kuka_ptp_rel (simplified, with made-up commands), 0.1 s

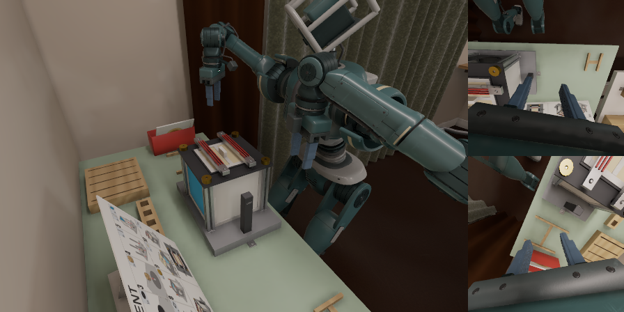R joints 143 59 -115 124 -58 94 110, 326 -234 280, 1 0 -100, 76 65 1, 50. L joints 107 60 -71 129 -61 108 -117, 301 218 279, 2 -2 -100, 21 98 -1, 50. Torso joints 376. Base. Camera 697 615 626, -40 -74 -54, -88 47 0

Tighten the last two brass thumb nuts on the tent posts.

R: PTP_REL {A1 0.94, A2 2.07, A3 0.39, A4 1.28, A5 0.37, A6 1.48, A7 0.05}
L: PTP_REL {A1 -0.06, A2 1.11, A3 0.39, A4 -0.07, A5 0.12, A6 0.58, A7 -1.03}
